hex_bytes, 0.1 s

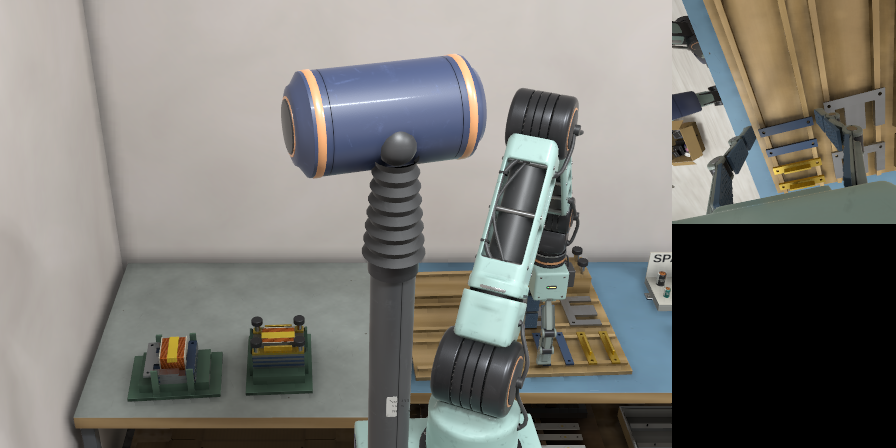R 376 1126 1427, 0 100 -1, -4 1 100, 102. Base. Camera 1170, 0 52 85, 100 1 0

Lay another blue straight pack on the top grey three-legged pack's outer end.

8017FF832800800800433800800800
